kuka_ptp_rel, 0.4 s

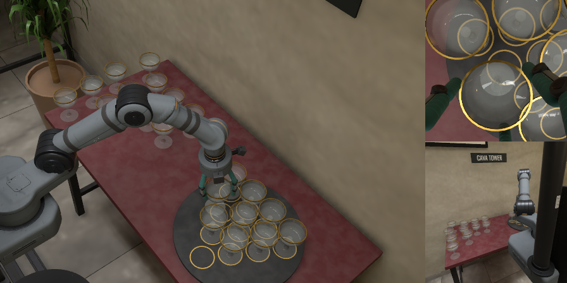R joints -8 45 44 81 -8 55 97, 613 -240 152, 16 -1 -99, 45 -89 8, 90. Torso joints 713. Base. Camera -74 -862 1416, 48 46 -75, 76 -65 8

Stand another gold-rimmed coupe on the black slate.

PTP_REL {A1 1.13, A2 -1.42, A3 1.74, A4 -2.41, A5 -0.35, A6 0.80, A7 0.18}
GRIP(76.9)
